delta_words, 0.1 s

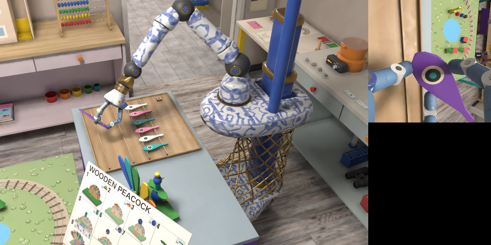R -324 1032 1302, -51 72 -47, -86 -47 20, 49, tips 0 -32 146, 31 17 147, -26 16 146. Base. Camera 1140, 1 62 78, 100 -2 0

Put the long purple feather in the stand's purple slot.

R right 5 up 3 near 10 tipaway 6 ccw 14 tipleft 15 close 15t500504499i491493497m504500499 B500500500
